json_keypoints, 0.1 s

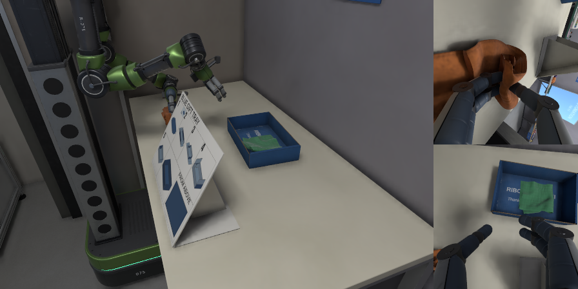R 462 -224 201, 50 0 -87, 16 -98 9, 42, tips 0 -30 145, 12 29 147, -12 29 146. L 306 -6 36, -11 -78 -62, -8 -61 78, 4, tips 0 10 145, 12 -11 146, -12 -11 146. Base. Camera 156 -1223 625, 24 81 -53, 95 -30 -4
{"right": {"points": [402.7, -224.2, 305.4, 457.5, -193.2, 198.6, 467.2, -254.4, 203.9], "thumb": [0.0, -30.5, 145.3], "index": [11.5, 28.7, 146.6], "middle": [-11.5, 29.0, 146.5]}, "left": {"points": [319.1, 87.1, 110.0, 304.8, -13.5, 45.0, 306.8, 1.3, 26.2], "thumb": [0.0, 10.0, 144.6], "index": [11.5, -11.2, 146.0], "middle": [-11.5, -11.2, 146.0]}, "base": [0.0, 0.0, 0.000]}

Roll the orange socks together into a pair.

{"right": {"points": [402.6, -224.4, 305.4, 457.4, -193.0, 198.5, 467.2, -254.9, 203.9], "thumb": [0.0, -30.7, 145.6], "index": [11.5, 28.8, 146.7], "middle": [-11.5, 29.8, 146.9]}, "left": {"points": [319.9, 94.2, 112.7, 305.1, -8.8, 50.2, 308.2, 14.8, 21.6], "thumb": [0.0, 22.0, 144.6], "index": [11.5, -22.2, 146.0], "middle": [-11.5, -22.2, 146.0]}, "base": [0.0, -0.1, 0.000]}
